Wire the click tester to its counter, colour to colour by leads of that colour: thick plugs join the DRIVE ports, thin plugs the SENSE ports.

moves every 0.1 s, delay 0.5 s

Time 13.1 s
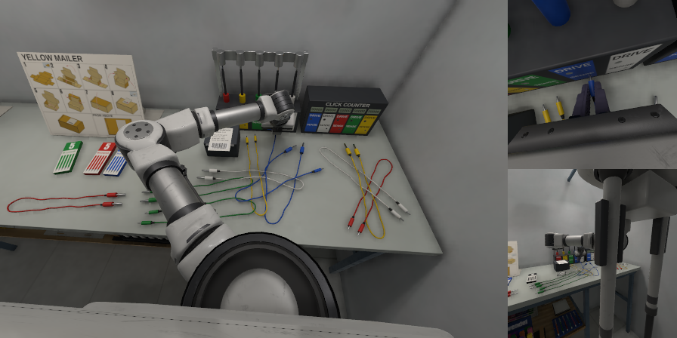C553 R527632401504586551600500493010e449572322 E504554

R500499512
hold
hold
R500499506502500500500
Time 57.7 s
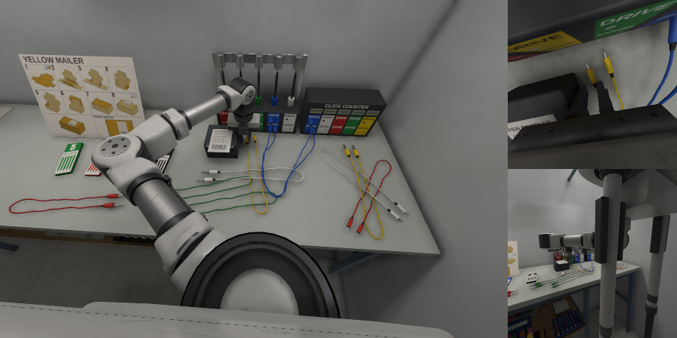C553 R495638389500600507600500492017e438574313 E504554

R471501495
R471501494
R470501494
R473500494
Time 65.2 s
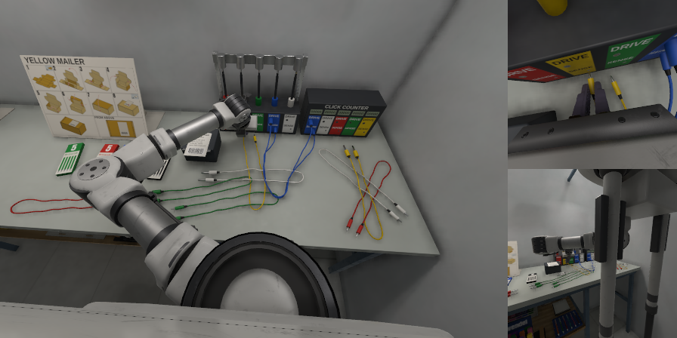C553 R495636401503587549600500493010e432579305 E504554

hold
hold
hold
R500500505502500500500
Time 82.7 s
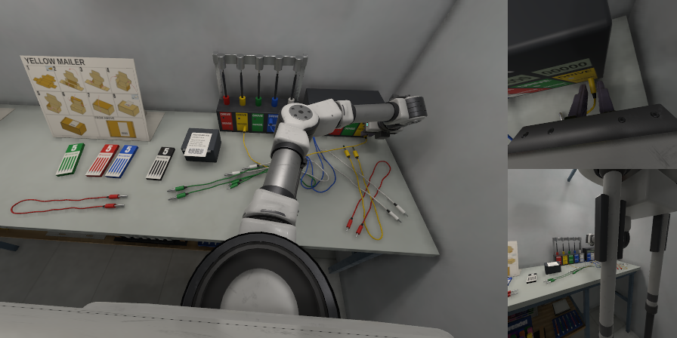C553 R618628393503586551600500495019e529572339 E504554

R475501468499453501500e516480492
R474501466499453501500e512472492
R475501466499453501500e510472492
R478501466499453501500e507476493
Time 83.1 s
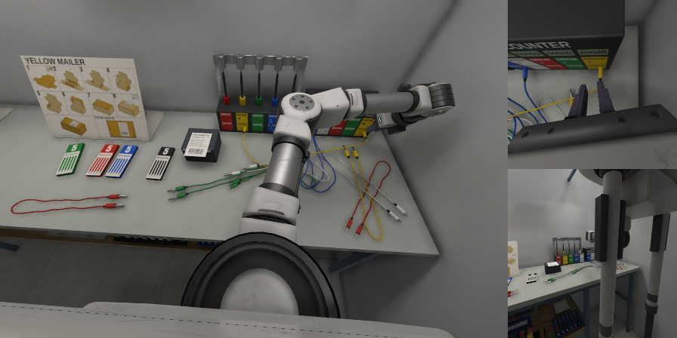C553 R612618383485586548595499530019e532567338 E504554

R483501467499453501500e505479493
R490500467500453500500e501489497
R497500468500453500500e496506503
R503500470499453500500
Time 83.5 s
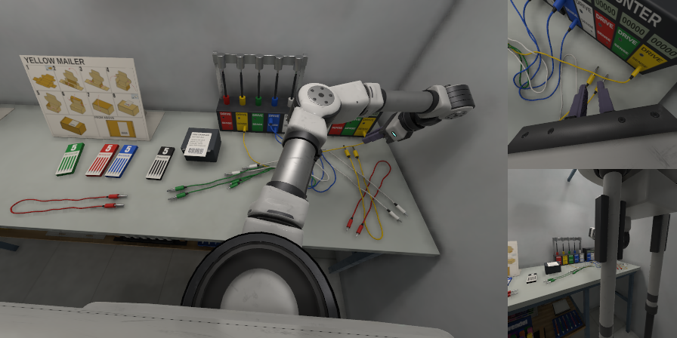C553 R601618369458587527554500584019e537557335 E504554

R510500471499453500500
R517499473500453500500
R521500474500454500500
R522500474499454500500
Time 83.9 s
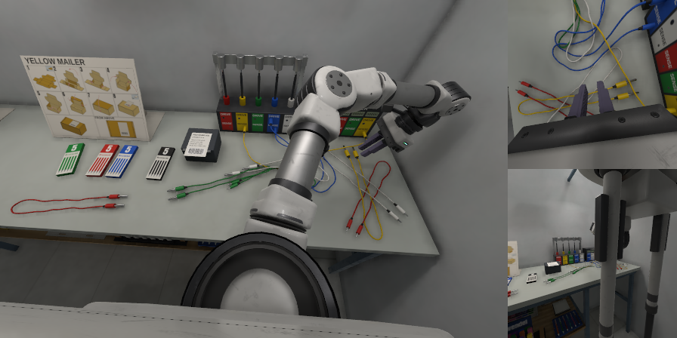C553 R595618353451587490479499598019e537553334 E504554

R522500475499453500500
R523499476500453500500
R524500477500454500500
R524503477499455500500
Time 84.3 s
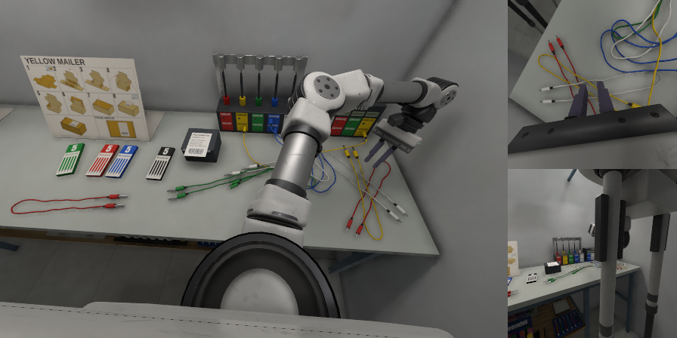C553 R600618343466587464426500568019e533556336 E504554

R523513478499461500500
R521525479500472500500
R517529482500484500500
R511524488500493500500
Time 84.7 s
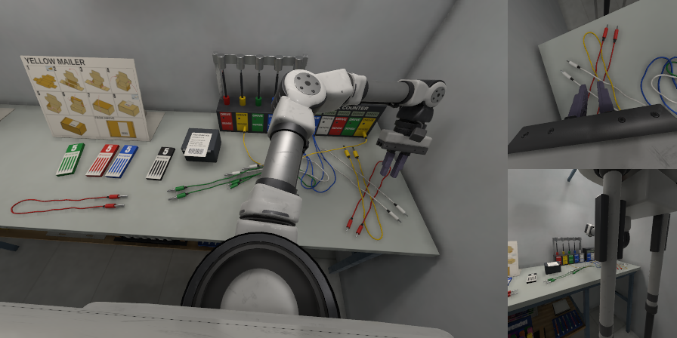C553 R610618332498587450400500505019e523554339 E504554

R505515494
R502507498
R501503499
hold
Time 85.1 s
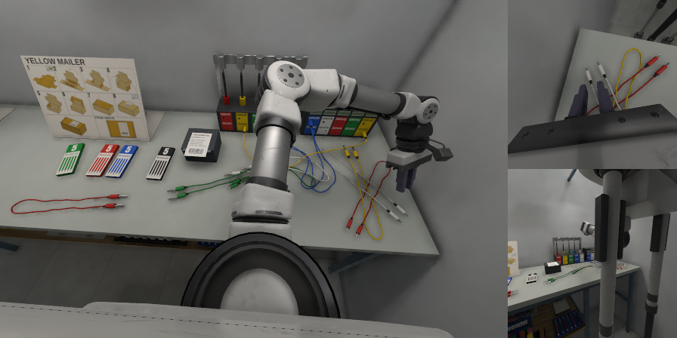C553 R620626323522587455410499456019e520553339 E504554

hold
hold
hold
hold
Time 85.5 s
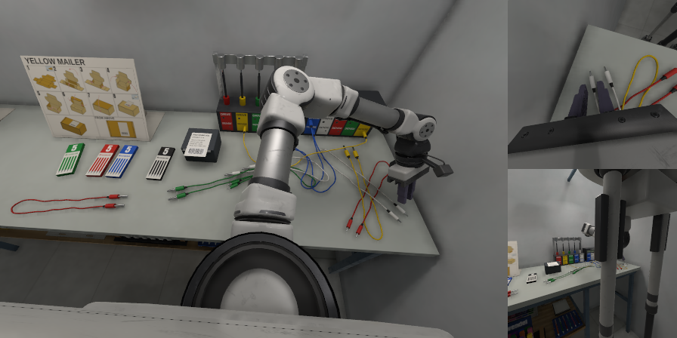C553 R622631320523587456412500452019e521555339 E504554

R502507498
R503514495
R502519495
R501520497
R501517499
R500512500
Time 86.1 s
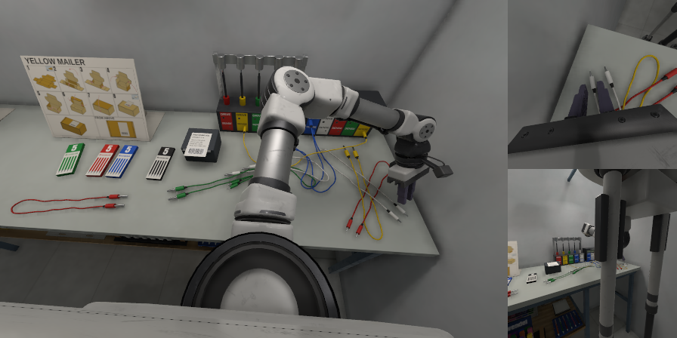C553 R622633320523587456412500453019e522555339 E504554

R500506500
hold
R500501500500500500481
hold
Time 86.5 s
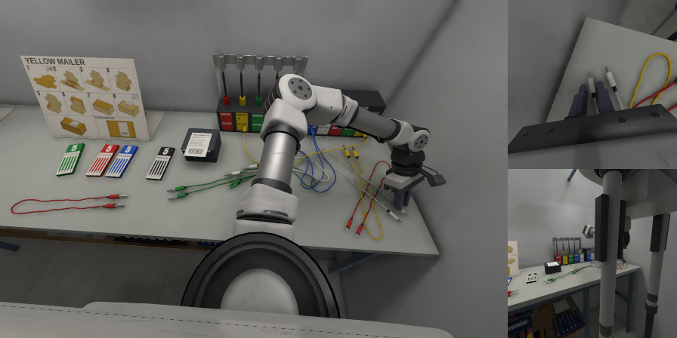C553 R623641318523587456412499453019e524559340 E504554

hold
hold
hold
hold
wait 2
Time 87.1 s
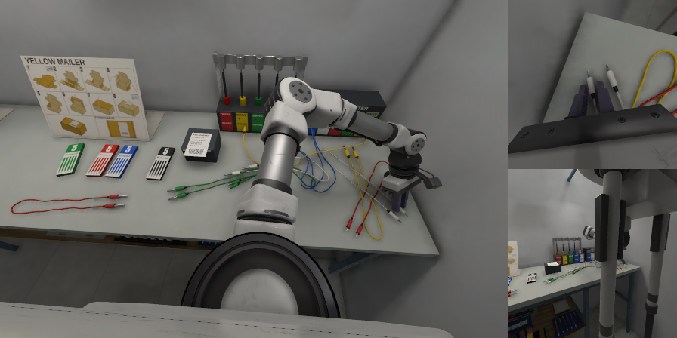C553 R623642318523587456412500453019e524560340 E504554

R499489499
R499476500
R500462501
R498454501500501500500
R492452501500509500500
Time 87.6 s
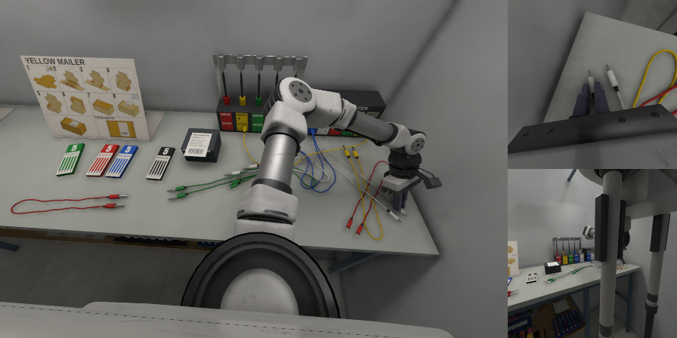C553 R623642318524587456412500453009e524560340 E504554

R483456503500520500500
R472473506500532500500
R463491508500541500500
R459502510500546500500
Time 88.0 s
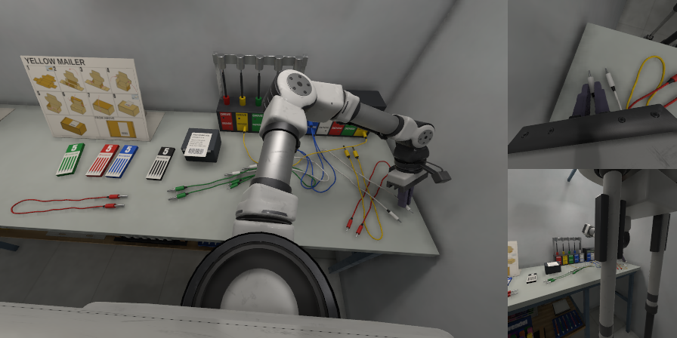C553 R623630318524587456412500453009e521552339 E504554

R459505511500547500500
R459505513500547500500
R459504515500548501500
R460503517501548501500e500495499
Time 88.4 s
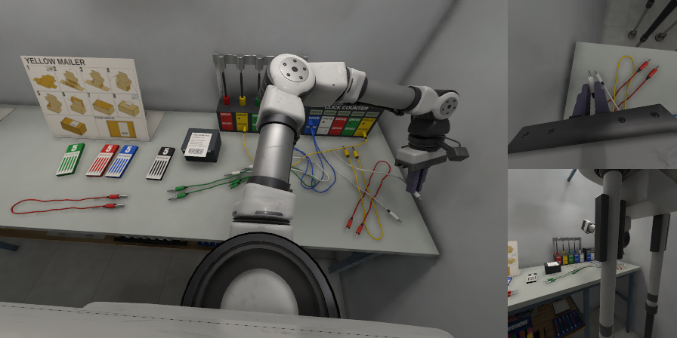C553 R614614320507587451401500487009e520550338 E504554

R462501519501547500500e494491499
R463500522500547500500e488490499
R464499524500547500500
R466498525500547500500
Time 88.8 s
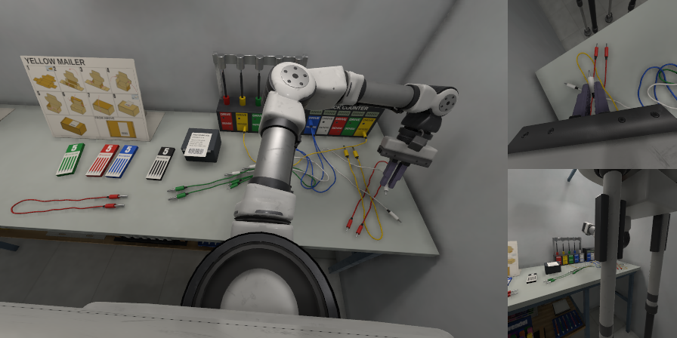C553 R596616325474587458416501553009e522553339 E504554

R468497525501547500500
R469496526501547500500
R470497527500546500500
R471498532500546500500
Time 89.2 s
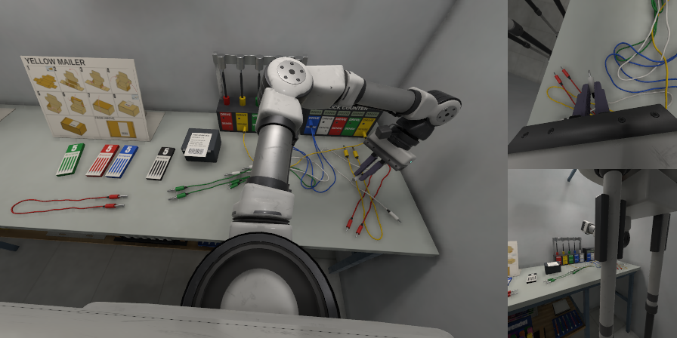C553 R579616334452587485471500596009e516548338 E504554

R472498539500545500500
R474498544500541500500e441503488
R477498547500537500500e443516489
R480499549500532500500e452517488
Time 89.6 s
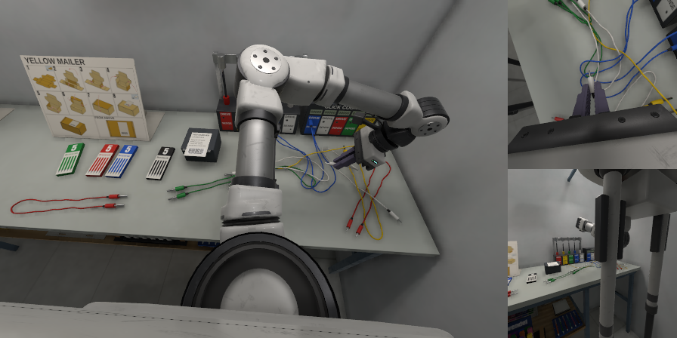C553 R565614346455587521540499591009e500543337 E504554

R482500549501529500500
R484505547501526500500
R485512544501523500500
R489522534500518500500
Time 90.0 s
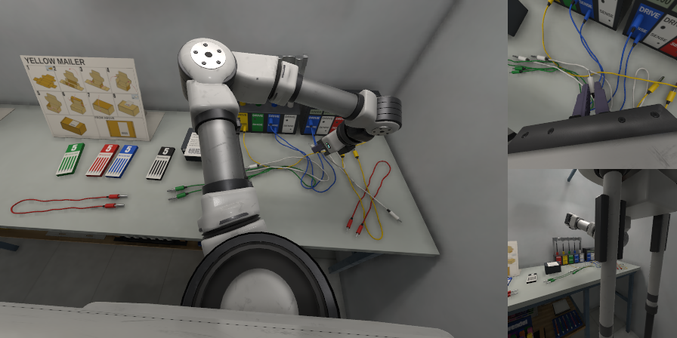C553 R553613364476587543587500549009e476544333 E504554

R493530524500512499500
R497535513500506499500
R499535506500503500500
R501528503
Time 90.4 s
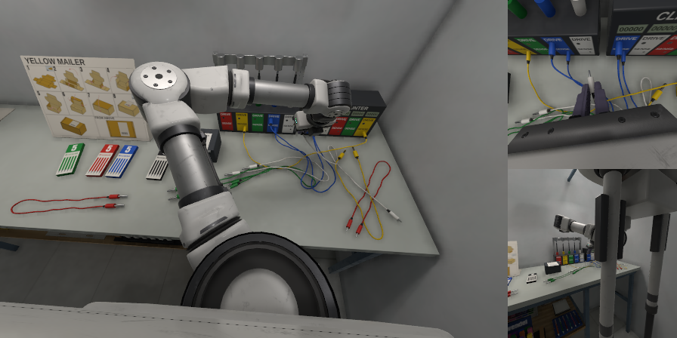C553 R544616387497587550600500505009e461550328 E504554

R501520501
R500512500
R500506500
R500502500
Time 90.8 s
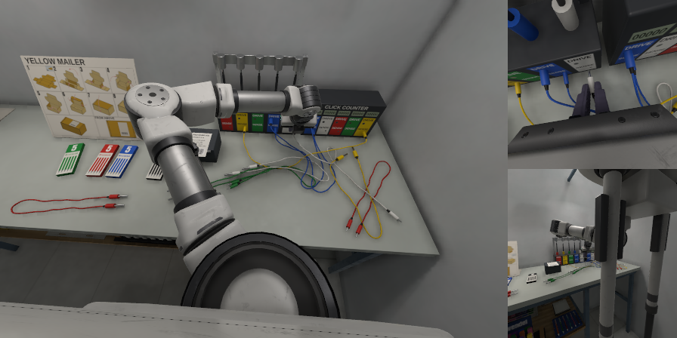C553 R542628394503587550600500493009e459559328 E504554

hold
hold
R500500500
hold
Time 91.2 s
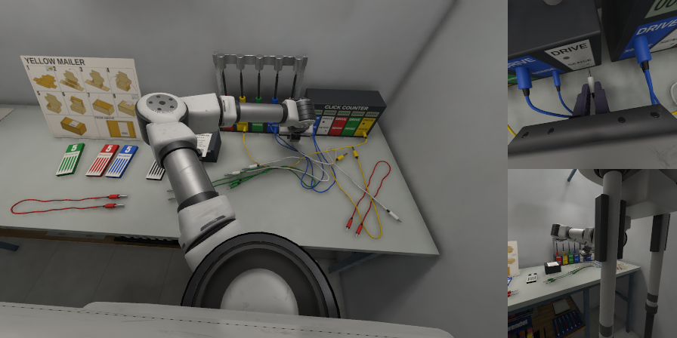C553 R542636394504587550600500493009e460562329 E504554

hold
hold
R501499505
R502498511
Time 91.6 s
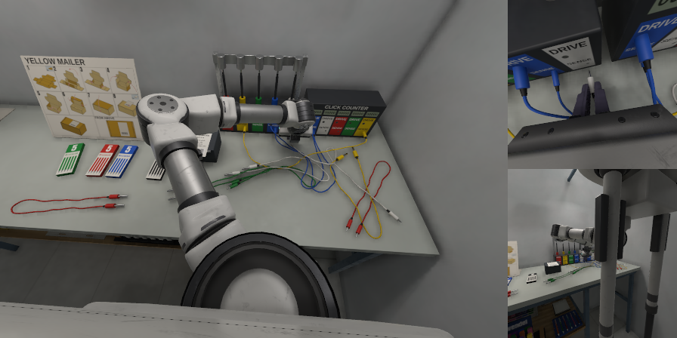C553 R542636394503587550600500493009e460562329 E504554

R502499512
R501500511
R501500514
R501500520503500499500
R501500525506500499500
R501501522505500500500
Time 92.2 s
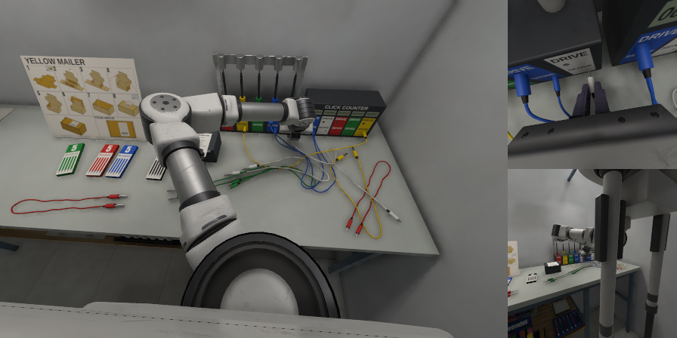C553 R543636397503587549600500493009e461562330 E504554

R501501515504500500500
Re500508501
hold
hold
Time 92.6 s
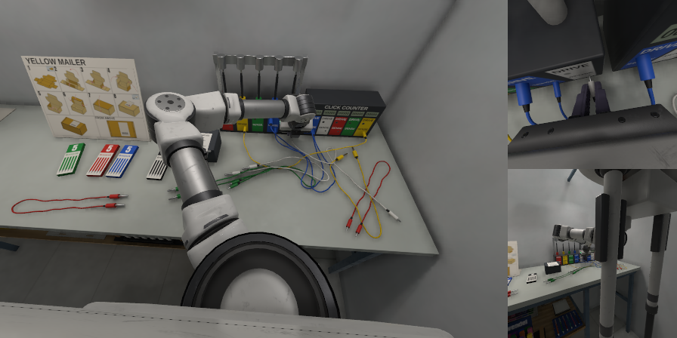C553 R543636402503587550600500493011e463563331 E504554

hold
R500501504501500499500
R500500500500500499500
R500500499
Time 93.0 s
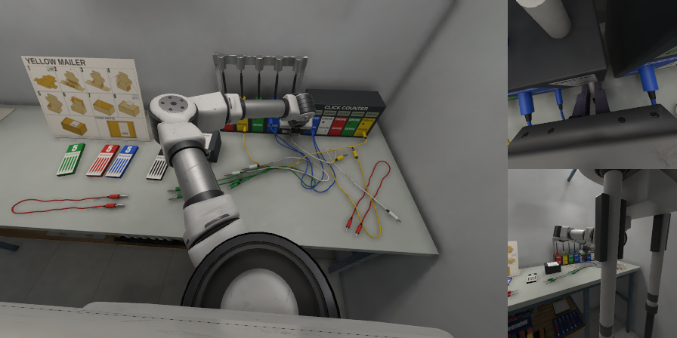C552 R543636403503586551600501493010e464564332 E504554

R500500499
hold
hold
R500500499500500500510
R500500499500500500509
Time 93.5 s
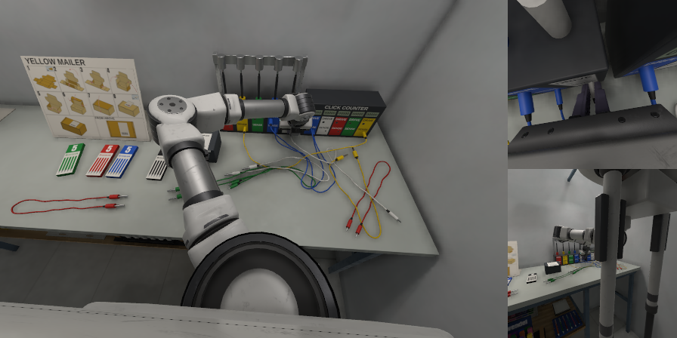C553 R543636403504586550600500493010e463564331 E504554

hold
hold
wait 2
R500494498
R500484496
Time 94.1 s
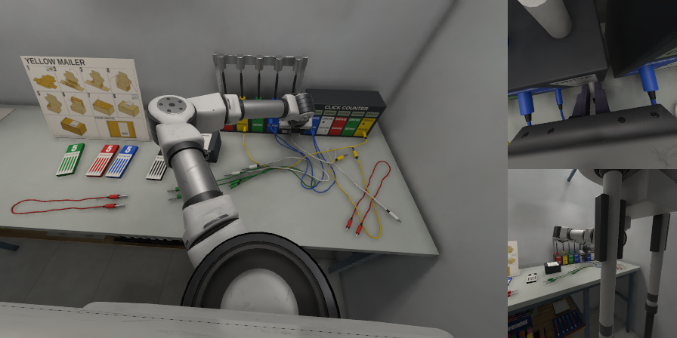C553 R543636403504586550600500493019e463564331 E504554

R499471493
R500460489500498501500
R504458483500489501500
R510465476499476500500
R516478472499465500500
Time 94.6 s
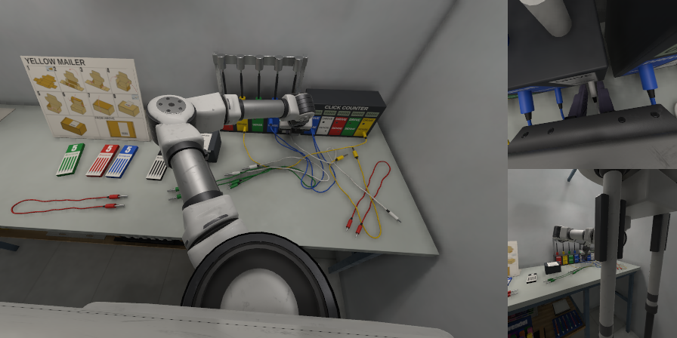C553 R543634402504586550600500493019e462562331 E504554

R519491470499458500500
R521499469499454501500
R522500468499453501500
R523500467500453501500e554503512
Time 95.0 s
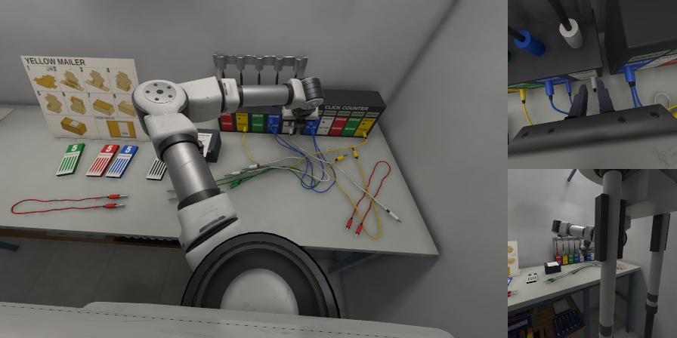C553 R545616394495586550599500511019e465551330 E504554

R523501466500453500500e550497506
R524501466500454500500e547491501
R525500466500454500500e541495500
R527500465500453500500e534499499
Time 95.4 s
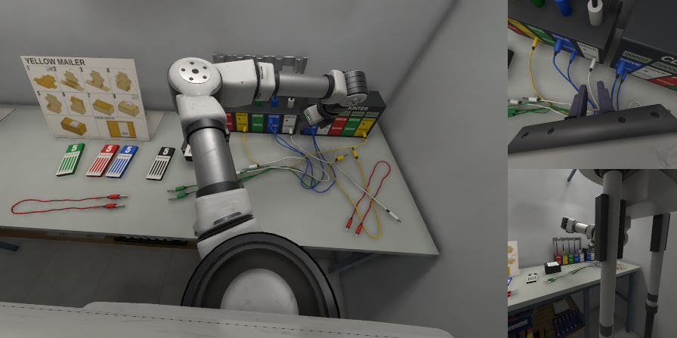C553 R553613382468587538577500564019e487549337 E504554

R527501465499453500500e528498498
R528500465499454500500e519499498
R530499466500454500500
R531500466500453500500
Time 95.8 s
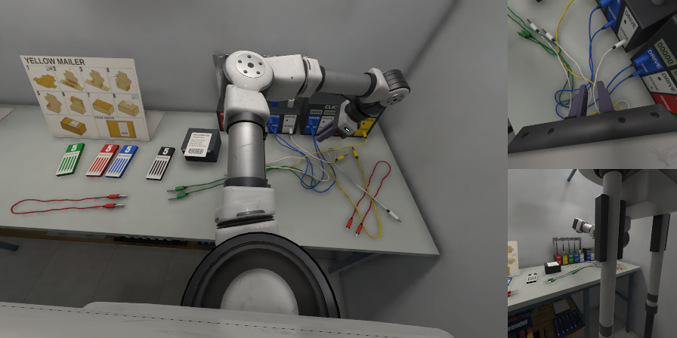C553 R563613367451586509518500598019e508547339 E504554

R531500467500453500500
R531500467500453500500e488504503
R532499468500453500500
R533500469499453500500
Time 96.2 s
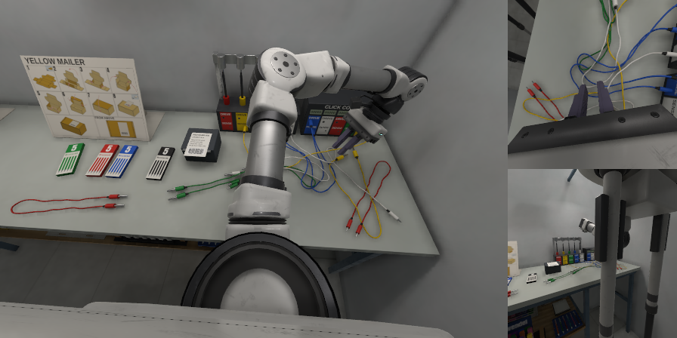C553 R576613352456587475450500587019e517547338 E504554

R533499470500453499500
R532504471500456499500
R532513471500460500500e489497499
R530524473500469500500e499504501
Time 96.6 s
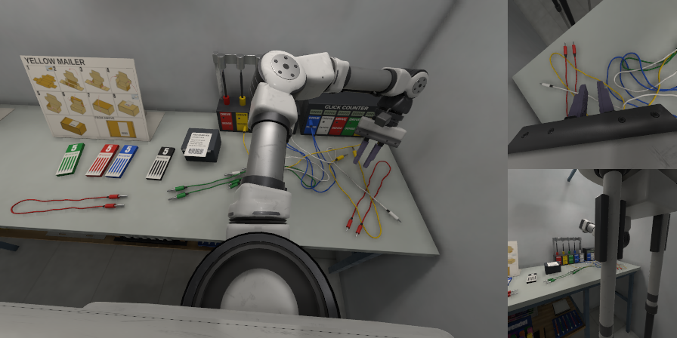C553 R590613337483587453406499534019e513548339 E504554

R524533477500481499500e509510503
R517534483500491499500e513511503
R510526488
R505515494
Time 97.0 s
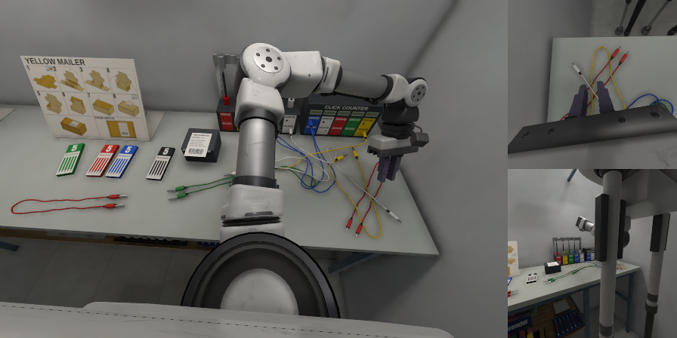C553 R604615325516587453405499468019e507544338 E504554

R502507497
R501503499
R500501500
hold
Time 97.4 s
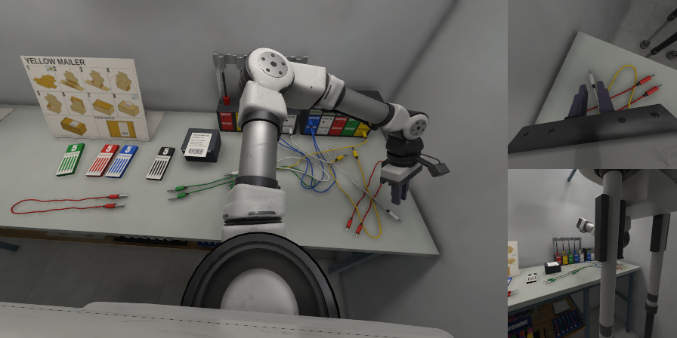C553 R613628316527587458417499445019e512548339 E504554

hold
hold
hold
R501508498500498500500
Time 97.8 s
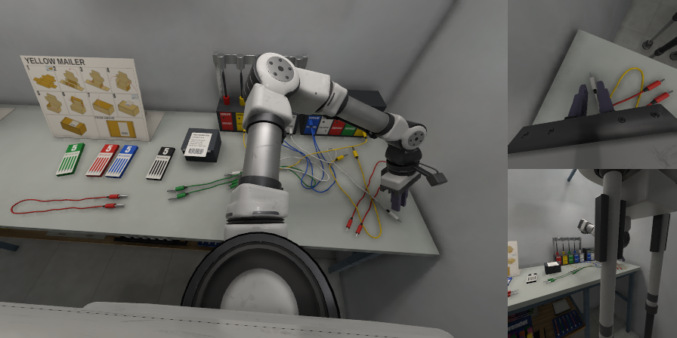C553 R614631314527587458416500445019e513549339 E504554

R502516496500495500500
R502520496500496500500
R501520498500498500500
R501517500
R500513500
hold
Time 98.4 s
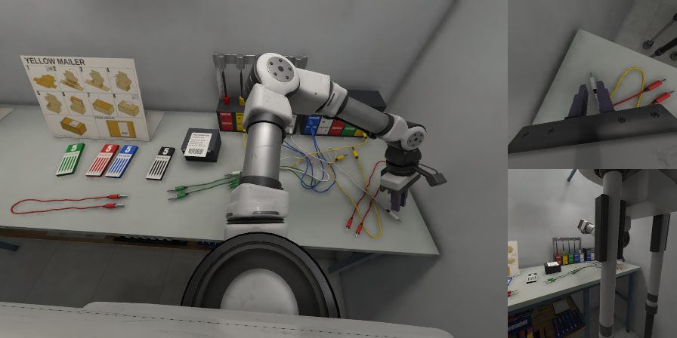C553 R614633314528587459418500443019e513549339 E504554

R500502500
R500500500500500500481
hold
hold
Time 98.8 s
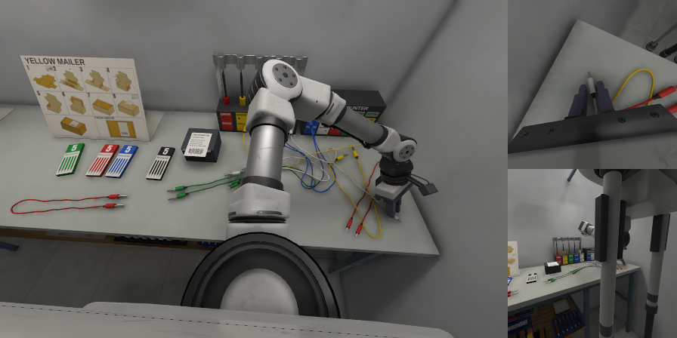C553 R615641313529587459419500441019e515553340 E504554

hold
hold
hold
R500489500
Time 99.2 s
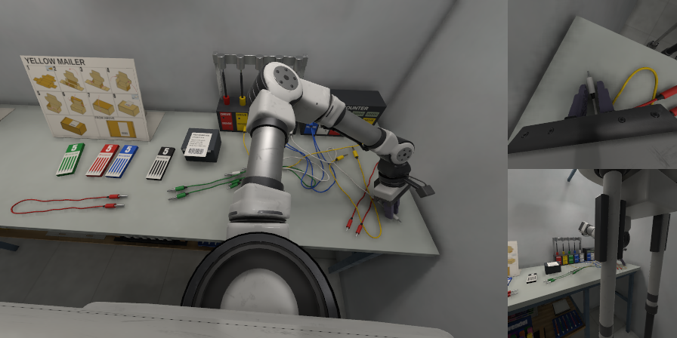C553 R615642313529587460419500441010e515553340 E504554

R500476501
R499463501500501500500
R496455501500505500500
R488458505500517500500
R480467509500530500500
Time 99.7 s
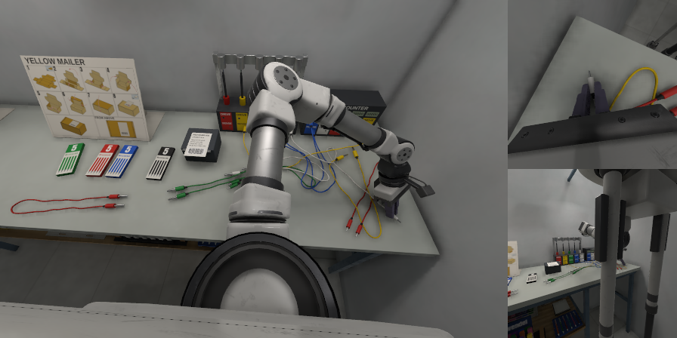C553 R615640313529587459419500441010e515552339 E504554

R474482511500540500500
R470494513500545500500
R468501514500547500500
R468502516500548500500
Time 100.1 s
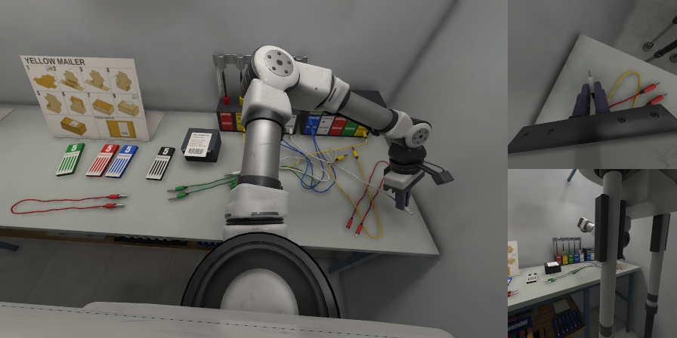C553 R612623314525587457413500450010e511545338 E504554

R469502518500548500500
R470501521501548500500
R473502525501548500500
R477502529501547501500
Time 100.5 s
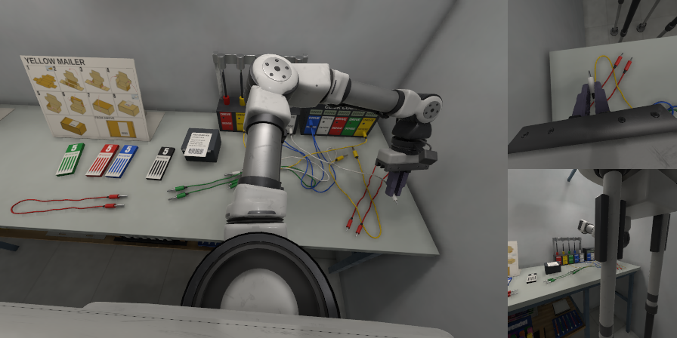C553 R600618320495587450401500512010e514550339 E504554

R482502534501547501500e511487495
R487501538500548500500e508482494
R490501542500548500500e502487496
R493501545501547500500
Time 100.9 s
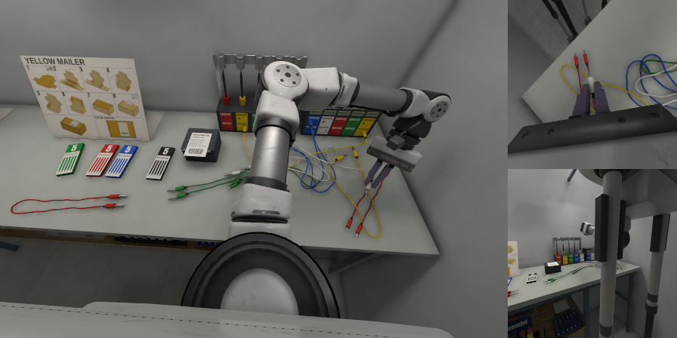C553 R587618329464587466433501574010e519552339 E504554

R495501546501547499500
R497500545500547499500
R498500544500547500500e474498502
R499500544501547500500
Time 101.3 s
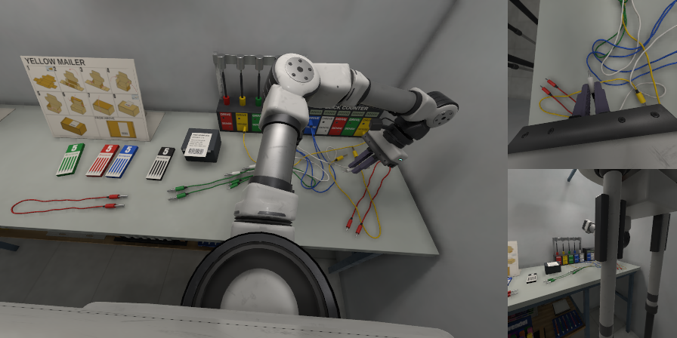C553 R581618345450587498497500600010e522547337 E504554

R499500543500547499500
R499501541500547499500
R500508538500543499500
R501516533500538500500
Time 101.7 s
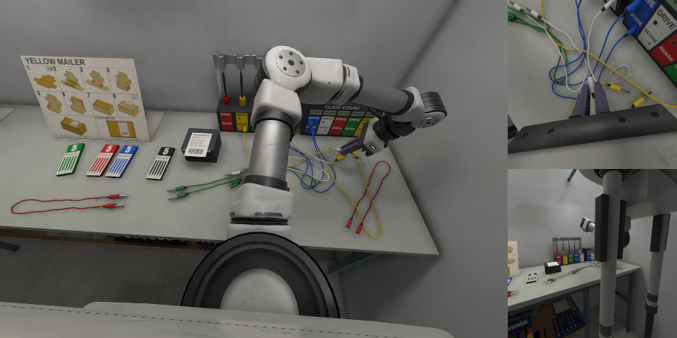C553 R579618365461587531563500578010e514545338 E504554

R501526524501527500500
R501533515501515499500
R501529508500507499500
R500521503
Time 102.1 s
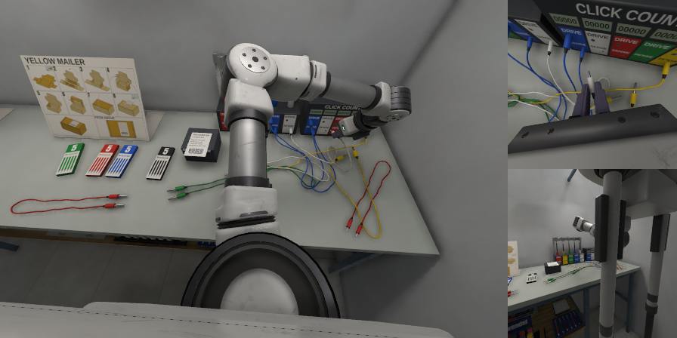C553 R579619383490587549598500521010e499545338 E504554

R500512500
R500506500
hold
R500501500
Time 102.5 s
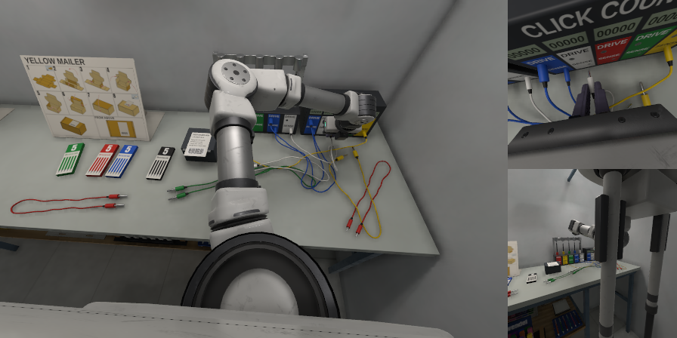C553 R579631391504586550600500493010e493553339 E504554

hold
hold
hold
hold
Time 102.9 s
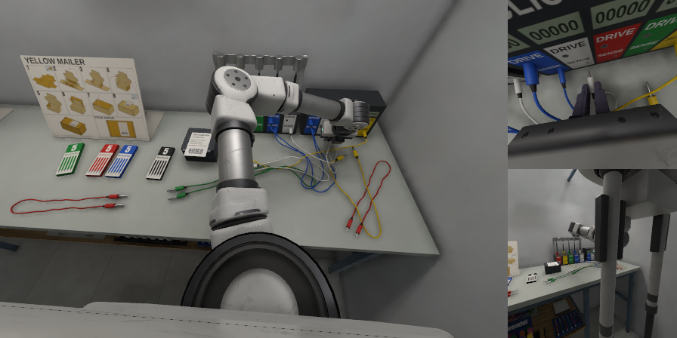C553 R579635391504587550600500493010e493555340 E504554

hold
R500500504501500500500
R501501509
R501501510501500500500
R501500508
R500500507
R500500507
hold
